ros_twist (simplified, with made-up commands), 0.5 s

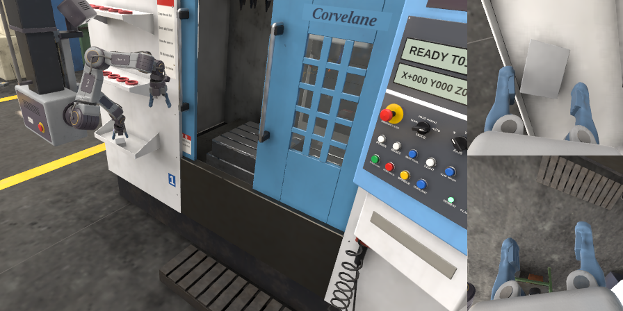R 329 -371 504, 9 2 -100, 58 -81 4, 72. L 490 257 66, 18 36 -91, 89 -45 0, 72. Base. Camera -589 -1504 1039, 70 52 -48, 63 -78 6

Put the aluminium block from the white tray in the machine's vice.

right_twist: {linear: {x: 0.000, y: 0.000, z: 0.000}, angular: {x: 0.00, y: 0.00, z: 0.00}}
right_gripper: {position: 0.072}
left_twist: {linear: {x: 0.002, y: 0.007, z: -0.050}, angular: {x: 0.00, y: 0.00, z: 0.00}}
left_gripper: {position: 0.072}
cmd_vel: {linear: {x: 0.000, y: 0.000}, angular: {z: 0.000}}
